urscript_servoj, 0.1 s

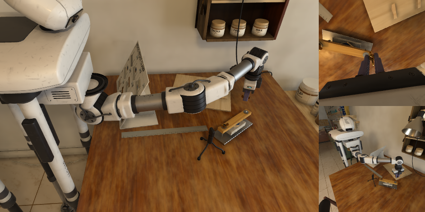R joints 13 101 -92 53 -79 89 -115, 903 179 948, 7 9 -99, 41 91 11, 15. Torso joints 584. Base. Camera 444 -659 1616, 4 76 -65, 100 -5 0
servoj([0.2273, 1.7600, -1.5994, 0.9263, -1.3797, 1.5531, -2.0099])
rq_move(221)
set_torso([0.584])
set_base([0.000, 0.000, 0.0000])

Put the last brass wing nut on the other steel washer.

servoj([0.1721, 1.7487, -1.6235, 0.7757, -1.3841, 1.6340, -2.2531])
rq_move(255)
